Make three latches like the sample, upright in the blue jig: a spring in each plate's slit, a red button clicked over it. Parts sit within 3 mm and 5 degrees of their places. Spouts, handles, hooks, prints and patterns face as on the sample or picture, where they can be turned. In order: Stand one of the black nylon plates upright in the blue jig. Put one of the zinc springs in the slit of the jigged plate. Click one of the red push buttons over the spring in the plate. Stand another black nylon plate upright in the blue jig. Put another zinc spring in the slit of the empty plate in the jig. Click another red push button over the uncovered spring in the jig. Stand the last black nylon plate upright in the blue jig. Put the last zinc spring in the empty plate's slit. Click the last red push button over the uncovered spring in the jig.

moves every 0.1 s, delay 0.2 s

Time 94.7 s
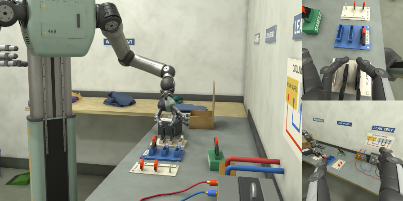C509 R395512520599506514515480403126t500425645i523574647m500574647r477574647e291524576 L520594658493576436402506517017t500518645i523398629m500483647r477399631e465514739

L516506531
L510508522501500500500
L505507511
L501506504
hold
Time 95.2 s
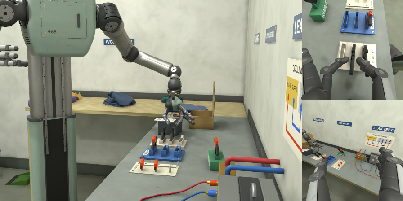C509 R395512520599506514515480403126t500425645i523574647m500574647r477574647e291524576 L527597673492576436402505517017t500518645i523398629m500483647r477399631e470510740

hold
hold
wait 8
L500504500
L500509499
L500511500
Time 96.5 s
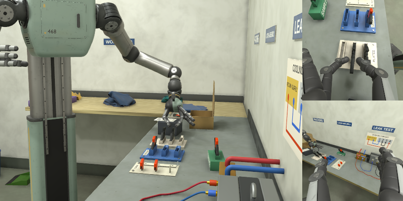C509 R395512520599506514515480403126t500425645i523574647m500574647r477574647e291524576 L527598673493576436402505517017t500518645i523398629m500483647r477399631e470511740

L500512500
L500509500
L499505500
hold
hold
